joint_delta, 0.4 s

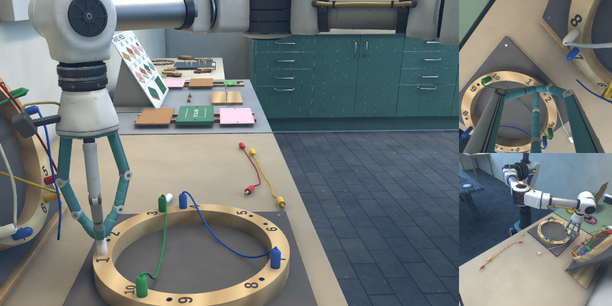R joints 98 28 -91 66 -89 90 -67, 676 -107 837, 0 0 -100, 26 -97 0, 0, tips 0 -4 200, 5 4 201, -5 4 201. Torso joints 243. Base. Camera 506 465 1145, -2 -95 -32, -100 3 0

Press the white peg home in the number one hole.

R501501500504500501503520t500488500i509504499m491503499 B500500500
